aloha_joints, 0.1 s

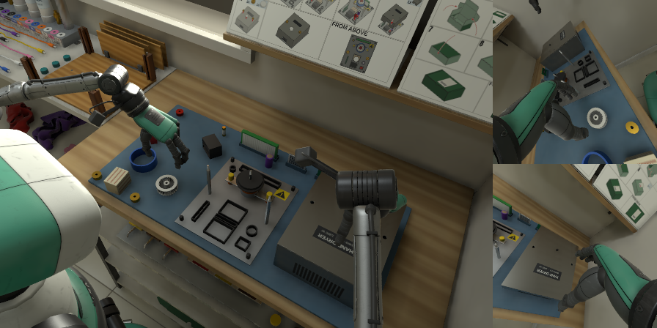R joints 127 54 -91 96 87 -77 33, 581 -207 259, 0 -1 -100, 98 19 0, 96, tips 15 -12 123, 21 106 124, 4 106 125, -13 107 122, -28 104 102. L joints 95 87 -72 124 111 -65 -24, 425 245 127, 0 0 -100, -51 86 0, 72, tips 15 -3 125, 24 -90 126, 7 -90 126, -10 -40 66, -22 -39 60. Torso joints 187. Base. Camera 179 -357 811, 44 50 -75, 78 -62 4
[1.659, 1.526, -1.263, 2.158, 1.935, -1.143, -0.424, 0.75, 0.015, -0.003, 0.125, 0.024, -0.090, 0.126, 0.007, -0.090, 0.126, -0.010, -0.040, 0.066, -0.022, -0.039, 0.060, 2.225, 0.940, -1.595, 1.680, 1.525, -1.342, 0.578, 1.00, 0.015, -0.012, 0.123, 0.021, 0.106, 0.124, 0.004, 0.106, 0.125, -0.013, 0.107, 0.122, -0.028, 0.104, 0.102, 0.187, 0.000, 0.000, 0.000]

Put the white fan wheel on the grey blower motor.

[1.587, 1.552, -1.307, 2.171, 1.910, -1.064, -0.489, 0.75, 0.015, -0.003, 0.125, 0.024, -0.090, 0.125, 0.006, -0.090, 0.126, -0.010, -0.040, 0.066, -0.022, -0.039, 0.060, 2.225, 0.939, -1.595, 1.680, 1.524, -1.343, 0.579, 1.00, 0.015, -0.012, 0.123, 0.021, 0.106, 0.124, 0.004, 0.106, 0.125, -0.013, 0.107, 0.122, -0.028, 0.104, 0.102, 0.187, 0.000, 0.000, 0.000]
